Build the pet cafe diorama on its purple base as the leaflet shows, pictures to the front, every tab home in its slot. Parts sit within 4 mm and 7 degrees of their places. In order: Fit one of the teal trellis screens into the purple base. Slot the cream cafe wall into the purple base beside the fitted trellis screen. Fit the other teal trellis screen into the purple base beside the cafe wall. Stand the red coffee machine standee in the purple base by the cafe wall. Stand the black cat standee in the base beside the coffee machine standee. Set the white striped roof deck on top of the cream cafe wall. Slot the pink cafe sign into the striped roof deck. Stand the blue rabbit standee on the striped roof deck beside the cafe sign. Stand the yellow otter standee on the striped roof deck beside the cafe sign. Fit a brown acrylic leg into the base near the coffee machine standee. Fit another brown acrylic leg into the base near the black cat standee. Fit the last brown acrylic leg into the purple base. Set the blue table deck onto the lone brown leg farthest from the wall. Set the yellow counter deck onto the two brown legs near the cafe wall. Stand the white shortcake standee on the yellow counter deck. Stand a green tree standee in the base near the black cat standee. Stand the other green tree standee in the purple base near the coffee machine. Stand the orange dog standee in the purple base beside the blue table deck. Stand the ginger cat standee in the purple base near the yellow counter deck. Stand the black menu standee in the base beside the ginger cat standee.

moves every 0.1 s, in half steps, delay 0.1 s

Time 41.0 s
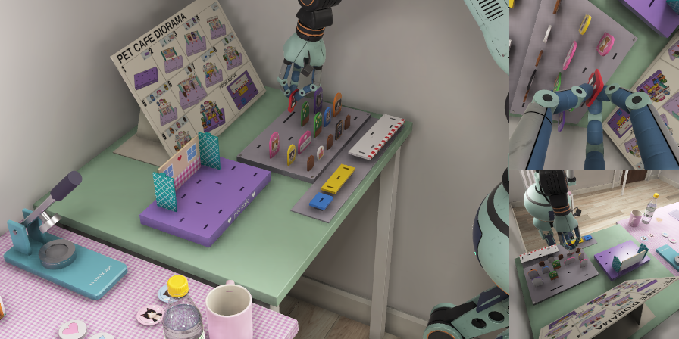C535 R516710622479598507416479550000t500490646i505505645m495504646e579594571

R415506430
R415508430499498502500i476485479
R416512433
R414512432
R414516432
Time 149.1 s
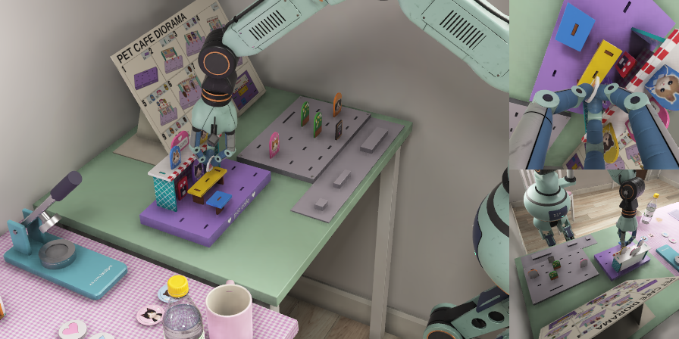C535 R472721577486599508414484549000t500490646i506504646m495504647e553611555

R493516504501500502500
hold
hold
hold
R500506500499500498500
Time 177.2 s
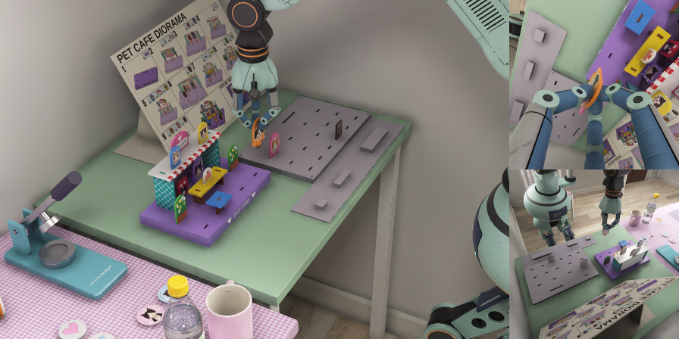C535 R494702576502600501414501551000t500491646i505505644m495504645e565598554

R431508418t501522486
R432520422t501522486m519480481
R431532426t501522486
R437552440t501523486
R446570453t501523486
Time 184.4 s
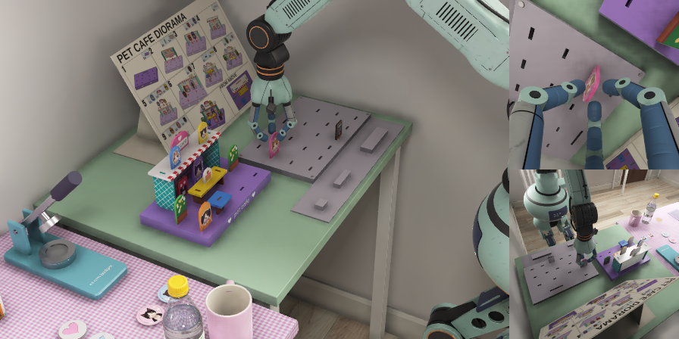C535 R506732617501600499414501551024t500480646i517510646m483510647e560614578

hold
R500500500
hold
Rt500504500i496498500m504497500
R502502501
R504502501t500504500i496498500m505497500
Rt500504500i496497500m505497500
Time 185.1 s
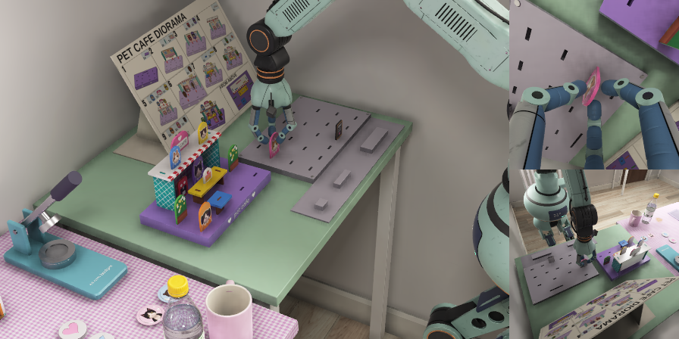C535 R506734617501600499414501551018t500482646i515509647m485509647e559615578

Rt500504500i496497500m505497500
Rt500504500i496497500m505497499
Rt500504500i496498500m505497499
Rt500500501i495498500m505497500
Rt500499500i495497500m500499500
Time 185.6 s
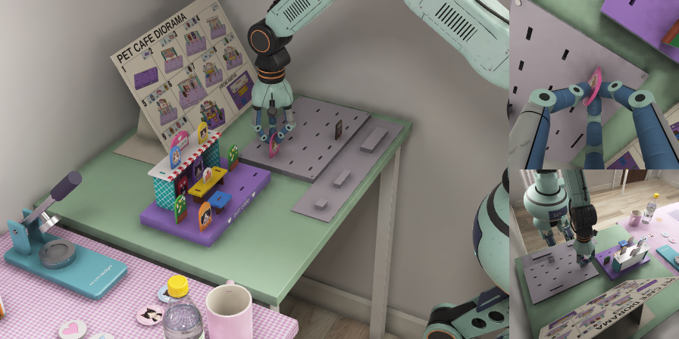C535 R506734617501600499414501551006t500487647i510506647m492505647e559615578

Ri495497500
Rt500507497i494496496m507496496
Rt500516493i484490488m518489488
Rt500523487i476485478m527484478
Rt500523485i474484476m528484476
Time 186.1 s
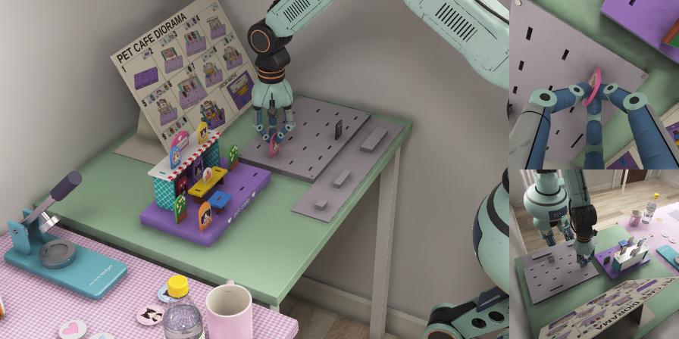C535 R506734617501600499414501551001t500488646i506504647m494504646e559615578

Rt500523486i474485477
hold
R501492498m527484477
R501482498
R499470496
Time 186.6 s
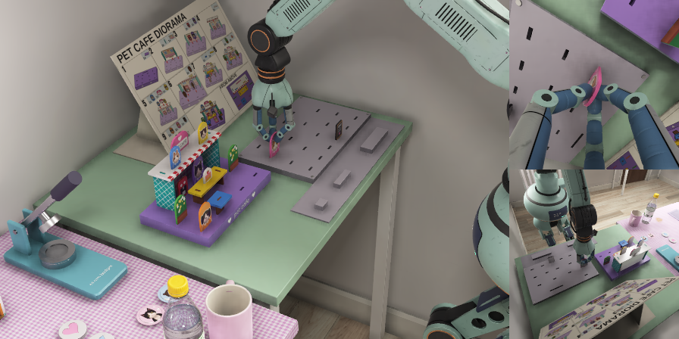C535 R506733617501600499414501551000t500490646i505504646m495504646e560615578

R494460490
R481454468
R471452445
R463458428
R459466421500498500500
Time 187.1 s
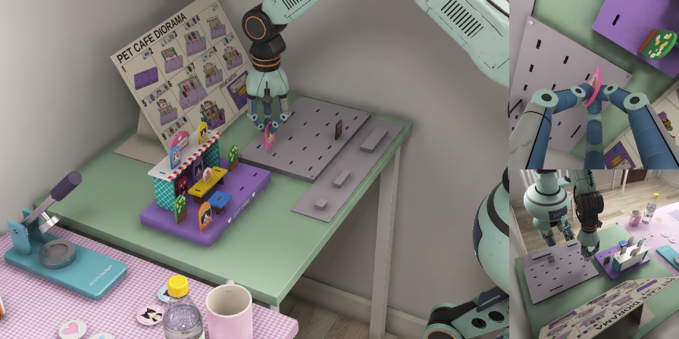C535 R503723611501600500414501551000t500490646i505504646m495504646e561609573

R457476418
R456484416
R457496418
R460508425498498499500
R472526449
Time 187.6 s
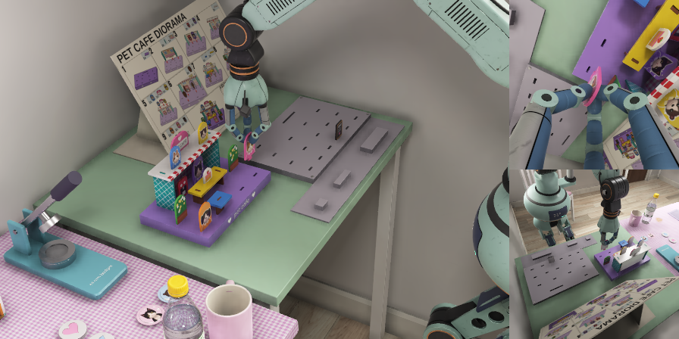C535 R491717589501600500414501550000t500490646i505504646m495504646e558607562

R486540474
R494540490
R499532498
R500518500
hold
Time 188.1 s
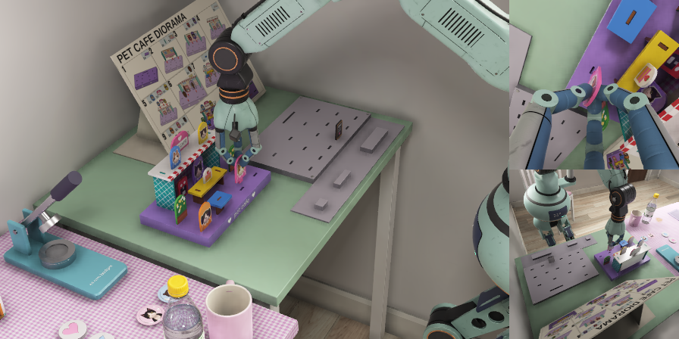C535 R487725581501600500413501550000t500490646i505504646m495504646e553612560

hold
R500508500501500498500
R501514498501498496500
R501514498
R500510500
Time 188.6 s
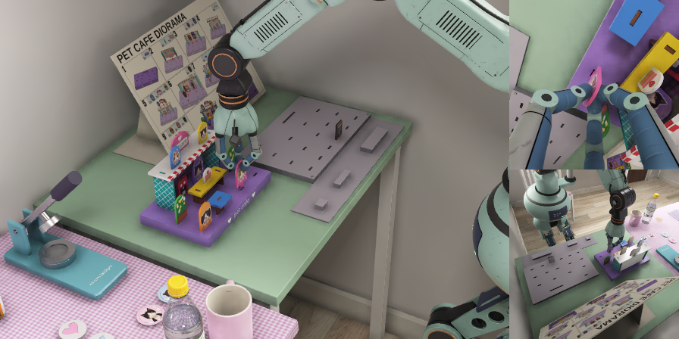C535 R487728581503600500413503549000t500490646i505504646m495504646e552613560

R500508500
R500508500
R500512500
R500514500
R500510500
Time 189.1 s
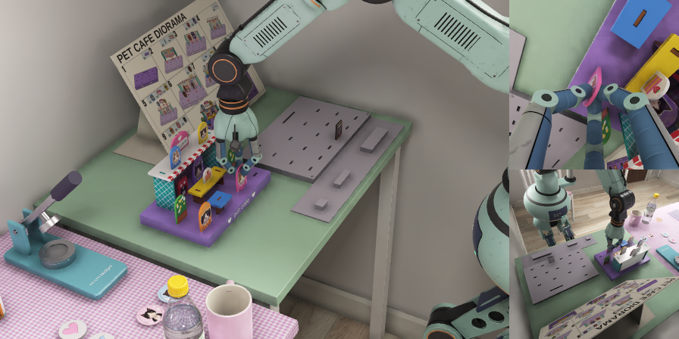C535 R487731581503600500413503549000t500490646i505504646m495504646e551615560

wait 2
Rt500512494i486491490m515491490
R498502499t500499500i499500500m501500500
Rt500498500i502501500m498501500
R500500500t500496500i503502500m497502500
R500492500t500491500i510505500m491505500
R500478500t500490500m491505500
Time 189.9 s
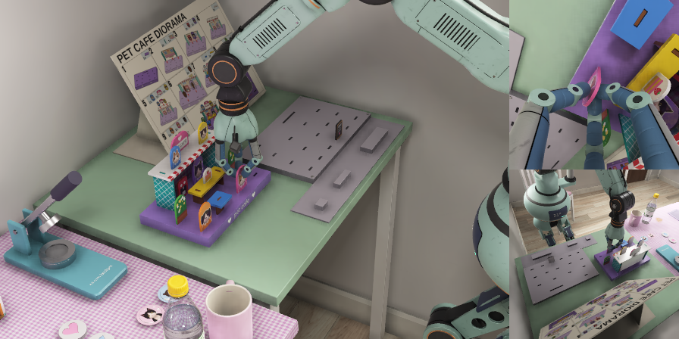C535 R487731581503600500413503549006t500486646i508506646m492505646e551615560

R507466506t500495500i508504500m492504500
R518460517t500500501
R542466538t500502500
R561476557
R573486567500502500500
